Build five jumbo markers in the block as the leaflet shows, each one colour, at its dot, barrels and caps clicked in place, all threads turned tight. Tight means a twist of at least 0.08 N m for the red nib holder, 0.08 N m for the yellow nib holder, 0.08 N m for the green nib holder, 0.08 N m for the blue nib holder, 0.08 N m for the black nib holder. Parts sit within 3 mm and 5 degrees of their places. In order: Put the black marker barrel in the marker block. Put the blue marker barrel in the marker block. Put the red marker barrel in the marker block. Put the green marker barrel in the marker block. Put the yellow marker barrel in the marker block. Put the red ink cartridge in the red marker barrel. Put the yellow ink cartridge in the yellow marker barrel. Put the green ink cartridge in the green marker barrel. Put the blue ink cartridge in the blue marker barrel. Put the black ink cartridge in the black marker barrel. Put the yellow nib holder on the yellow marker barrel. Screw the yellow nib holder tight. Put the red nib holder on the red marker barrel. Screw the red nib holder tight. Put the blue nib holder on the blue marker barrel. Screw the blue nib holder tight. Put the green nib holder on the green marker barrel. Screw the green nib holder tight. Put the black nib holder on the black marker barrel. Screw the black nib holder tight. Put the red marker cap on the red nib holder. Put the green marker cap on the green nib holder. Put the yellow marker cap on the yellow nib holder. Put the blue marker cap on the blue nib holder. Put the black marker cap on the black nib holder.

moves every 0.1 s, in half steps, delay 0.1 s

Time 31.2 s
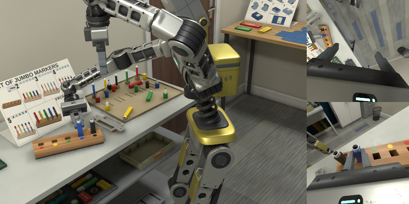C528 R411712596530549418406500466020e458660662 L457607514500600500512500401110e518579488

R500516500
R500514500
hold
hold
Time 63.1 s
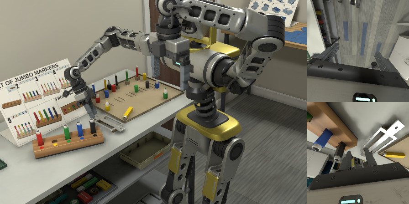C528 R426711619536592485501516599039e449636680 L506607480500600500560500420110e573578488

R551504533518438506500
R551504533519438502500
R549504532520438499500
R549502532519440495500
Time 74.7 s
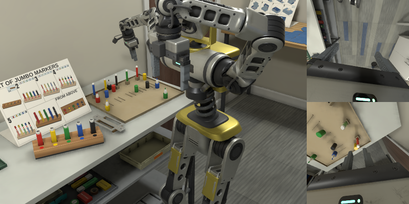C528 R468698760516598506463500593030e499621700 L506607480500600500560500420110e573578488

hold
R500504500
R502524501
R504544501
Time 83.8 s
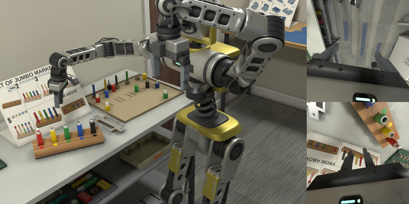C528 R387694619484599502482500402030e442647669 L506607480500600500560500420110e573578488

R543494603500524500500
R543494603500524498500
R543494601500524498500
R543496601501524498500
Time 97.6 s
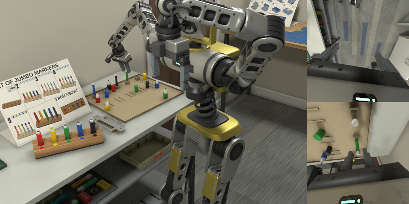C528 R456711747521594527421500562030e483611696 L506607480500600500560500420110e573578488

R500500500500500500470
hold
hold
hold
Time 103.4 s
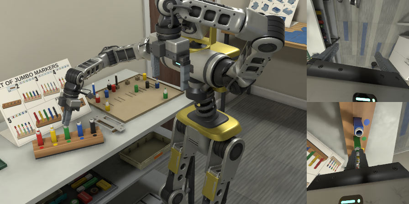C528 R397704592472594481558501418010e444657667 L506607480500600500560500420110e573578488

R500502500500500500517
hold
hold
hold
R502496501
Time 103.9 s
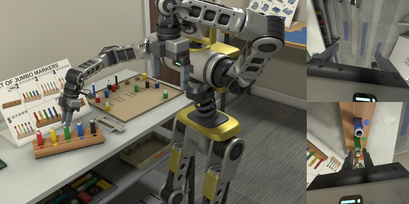C528 R397705592472594481558501418027e444657667 L506607480500600500560500420110e573578488

R508478515500502498500
R514460534500506498500
R519458563499516496500
R522468591498526492503
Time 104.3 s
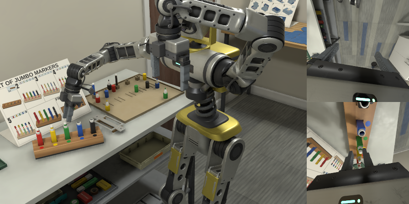C528 R399699597472594481555500416027e445654671 L506607479500600500560500420110e573578488

R519476606498532490500
R518482609500536490500
R518486609500538490500
R518488609500538490500
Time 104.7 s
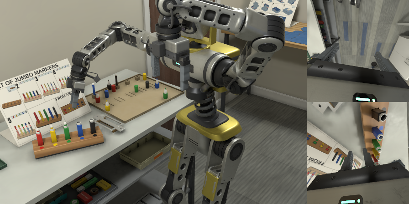C528 R403695619474596487532496405030e455631684 L506607480500600500560500420110e573578488

R516490609500538490500
R514492610500538492500
R514494612502538493500
R516496611502538493500
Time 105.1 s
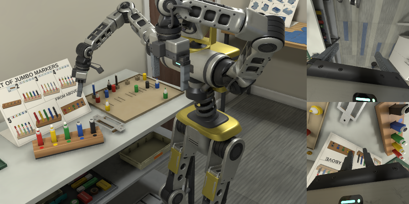C528 R406693643478597494504494400030e467609688 L506607480500600500560500420110e573578488

R516496609502538493500
R514496610502538493500
R514498610503538495500
R514502610503538497500
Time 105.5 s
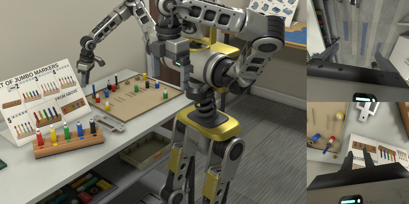C528 R410692666481598501476496403030e476600689 L506607480500600500560500420110e573578488

R514504610503540497500
R514506610503538497500
R513510608503536497500
R512516600504532499500
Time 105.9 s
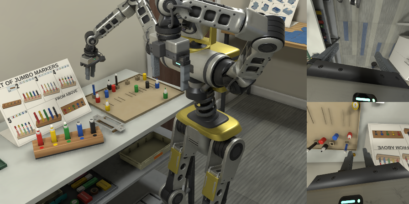C528 R413693690484598508449499414030e481598689 L506607480500600500560500420110e573578488

R506524575502520500500
R500528545502510500500
R498520519
hold
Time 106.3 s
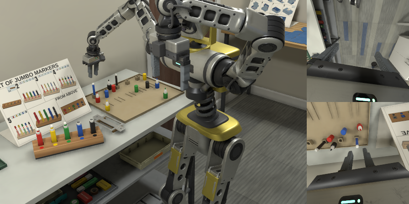C528 R414698704486598511438500422030e480602691 L506607480500600500560500420110e573578488

R500500502
hold
R500502500
R497522503
R495544505
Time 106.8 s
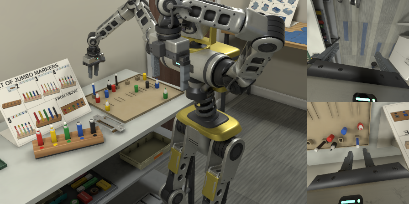C528 R414699704486598511438500421030e480602691 L506607480500600500560500420110e573578488

R494552508
R493548506
R495536503
R497526503
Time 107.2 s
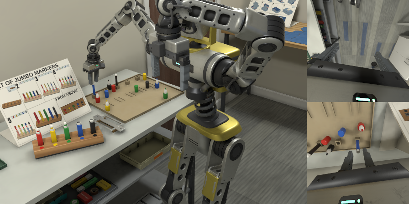C528 R412709705486598511438500421030e475608692 L506607480500600500560500420110e573578488

R499514502
hold
hold
R500498498500500500470
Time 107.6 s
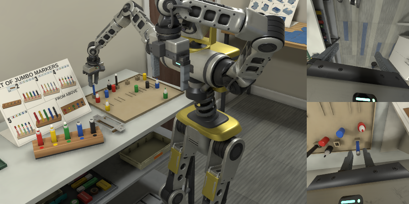C528 R412712706486598511438500421030e473610692 L506607480500600500560500420110e573578488

hold
R500500500
hold
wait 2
R500474500
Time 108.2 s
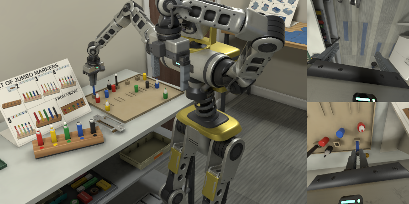C528 R412711706486598511438500421010e473610692 L506607480500600500560500420110e573578488

R500444498500498500500
R501420485500494500500
R500412465498490499500
R500420440500482498500
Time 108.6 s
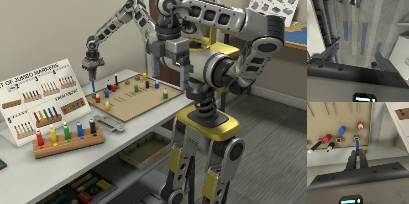C528 R412701705486598511440500420010e477605691 L506607480500600500560500420110e573578488

R499436418500474498500
R500450403500470498500
R498460398498470499500e507488496
R498470396498470499500
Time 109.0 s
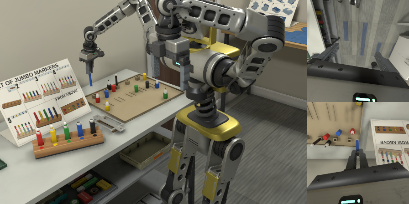C528 R412687689485599508454501411010e482597689 L506607480500600500560500420110e573578488

R497474394498470499500
R499480391500470498500
R499482391500472498500
R499484391498472500500
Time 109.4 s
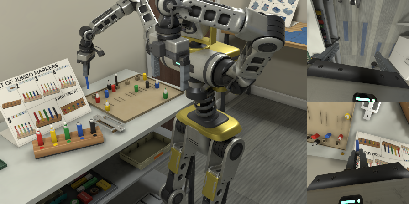C528 R411681666485599505475501403010e480596688 L506607480500600500560500420110e573578488

R499486391498470500500
R499490391498470500500
R499492391498470500500
R499494391498470500500
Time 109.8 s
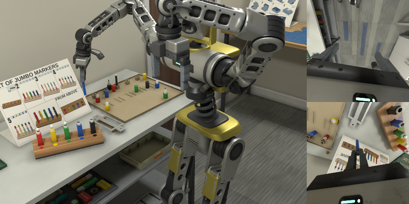C528 R411677642484599501496500400010e472600686 L506607480500600500560500420110e573578488

R497494394499472502500e431550477
R498498404499476502500e435540470
R498498414499478502500e449500457
R498500416499478502500e458456438
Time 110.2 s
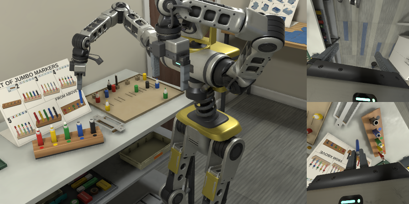C528 R411677620484599498517500401010e458609682 L506607480500600500560500420110e573578488

R498506406499476502500e458442420
R499514408498480500500
R498524433498486500500
R499526461
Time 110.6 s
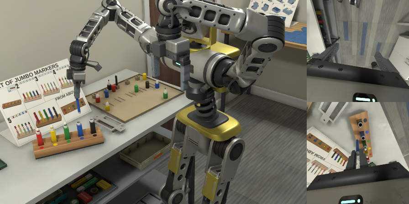C528 R411678602484599496532501405010e448600666 L506607479500600500560500420110e573578488

R498514484
R499504496
hold
hold
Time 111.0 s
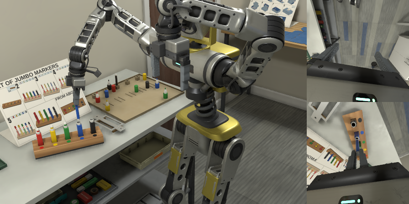C528 R411682597483598494534500406010e445598661 L506607480500600500560500420110e573578488

R498506500
R499514502
R499516502
R500516500
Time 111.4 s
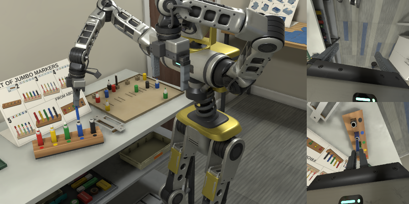C528 R410684597483598494534500406010e445599661 L506607480500600500560500420110e573578488

R500518500
R500522500
R500534500
R500546500
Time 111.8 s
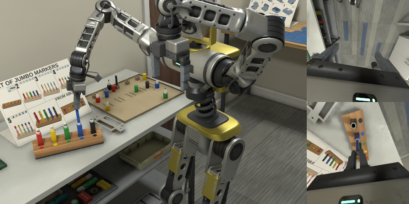C528 R410688597483598494534500406010e444600659 L506607480500600500560500420110e573578488

R500554500
R500556500
R500550500
R500540500
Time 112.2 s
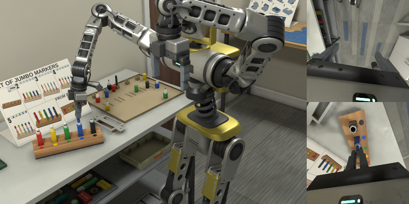C528 R410700597483598494534500406010e440603656 L506607480500600500560500420110e573578488

R500524500
R500512500
hold
hold
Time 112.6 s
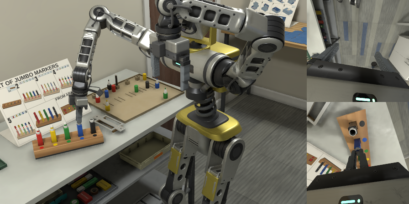C528 R410704597483598494534500406010e438605653 L506607480500600500560500420110e573578488

hold
R500500500500500500516
hold
hold
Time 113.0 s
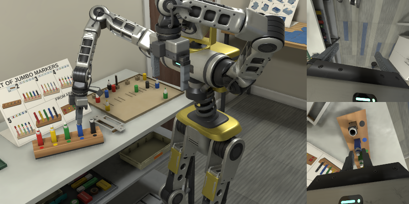C528 R410704597483598494534500406027e438605653 L506607480500600500560500420110e573578488

hold
R504488507
R509468519500502500500
R514458540498508499500
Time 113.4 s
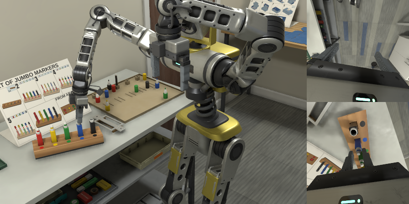C528 R411703598483598494534500406026e439605654 L506607479500600500560500420110e573578488

R518466566497516497500
R521478581497522497504
R520486584499524496500e558508579
R520490582499526494500e555486551
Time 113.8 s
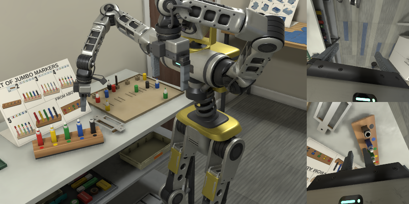C528 R415696612484599493522497403030e448607671 L506607480500600500560500420110e573578488

R520490586499530494500e562460535
R524490599499536494500e570442525
R524490609499538494500e574438515
R523490614499538494500
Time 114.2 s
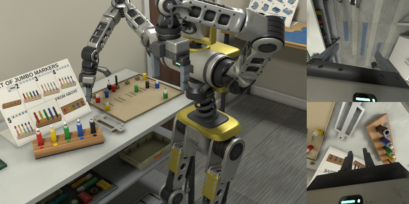C528 R419694632487599495499495400030e462600680 L506607480500600500560500420110e573578488

R523492614499540494500
R523494612499540494500
R525494611499538494500
R525496611499538494500
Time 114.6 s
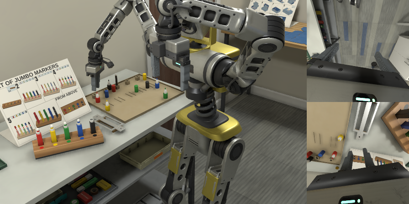C528 R424692655490599496470493405030e477591683 L506607480500600500560500420110e573578488

R525496611499538494500
R525498611501538494500
R525498611501538494500
R525498611501538494500
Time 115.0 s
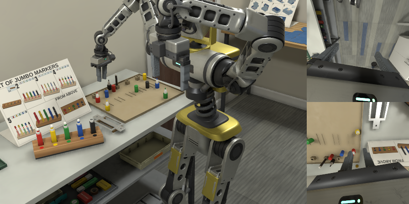C528 R430692679493600497444494417030e487590686 L506607480500600500560500420110e573578488

R523500612501540494500
R523502612501540494500
R523504612501538496500
R525504611501538496500
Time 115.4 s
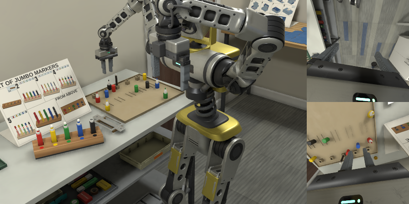C528 R435692703497600498423496437030e492593689 L506607480500600500560500420110e573578488

R524508609503536495500
R521514606503532495500
R517520590501526498500
R513526563502516500500
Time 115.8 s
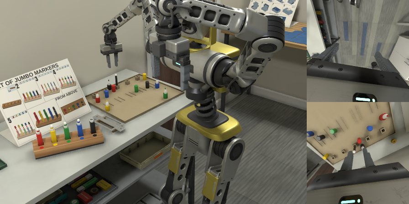C528 R440694726500600499409499458030e491599692 L506607480500600500560500420110e573578488

R509524537502506500500
R504514516
hold
hold
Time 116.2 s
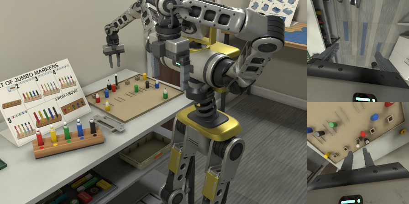C528 R441698733500600500407500463030e489605695 L506607480500600500560500420110e573578488

hold
hold
R500524498
R500546498
R498556499
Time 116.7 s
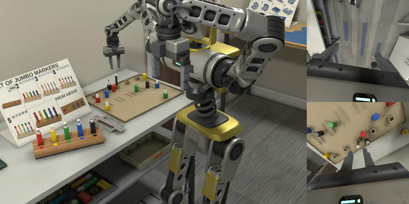C528 R441701733500600500407500463030e489606695 L506607479500600500560500420110e573578488

R500550500
R500538500
R500526502
R500514500
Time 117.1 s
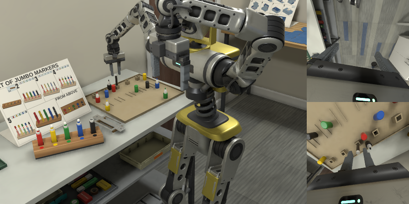C528 R441711733500600500407500463030e486612696 L506607480500600500560500420110e573578488

hold
hold
R500498500500500500470
hold
hold
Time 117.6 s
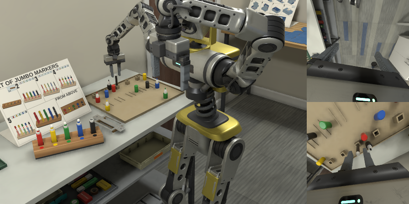C528 R441712733500600500407500463023e485613697 L506607480500600500560500420110e573578488

hold
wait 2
R500474500
R499448496
R497434470500494500500
